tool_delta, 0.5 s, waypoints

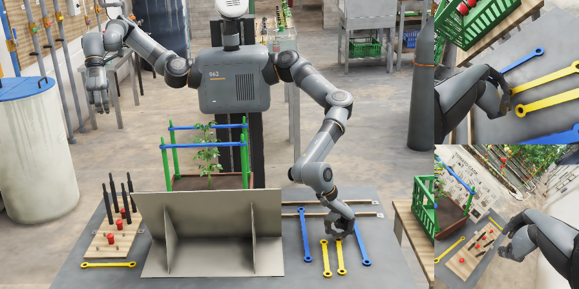R -418 505 1518, 1 100 2, 8 2 -100, 29, tips 17 24 123, 26 70 125, 6 70 124, -13 40 67. L 299 892 1245, -25 97 -2, -96 -25 -8, 0, tips 17 -39 108, 24 -50 109, 6 -44 69, -13 -41 61. Base. Camera 910, -3 40 91, 100 8 0

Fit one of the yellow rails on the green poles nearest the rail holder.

R501500500500500499501t500499500i500500500m500500500r500500500 L498498516500499504500t500498499i500501500m500500500r500500500 B500500500
